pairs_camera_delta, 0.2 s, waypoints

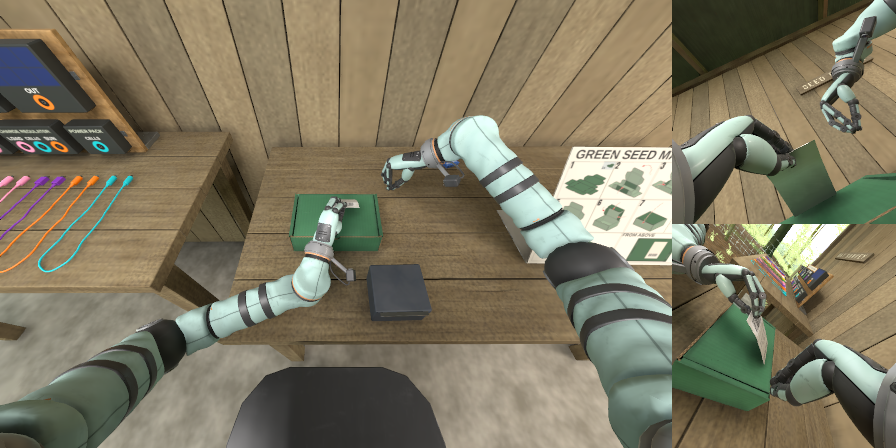R 141 -99 583, -16 55 82, -93 -37 7, 0, tips 12 33 104, 18 40 105, 3 41 105. L 17 -41 555, 39 -50 78, 7 86 51, 0, tips 13 -38 104, 18 -45 105, 3 -45 104. Base. Head 0 44. Camera 556, 0 -60 -80

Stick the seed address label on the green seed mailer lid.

R: position x=-37 y=-1 z=+13 thumb thumb_x=+0 thumb_y=+4 thumb_z=-1 index index_x=+0 index_y=+1 index_z=+0 middle middle_x=+0 middle_y=+0 middle_z=+0 | L: position x=+1 y=+13 z=+6 rotation rx=-4.3 ry=+0.0 rz=-0.1 thumb thumb_x=+6 thumb_y=-31 thumb_z=-19 index index_x=-2 index_y=+26 index_z=-17 middle middle_x=+2 middle_y=+17 middle_z=-12 | base forward=+0 left=+0 turn_left=+0.0
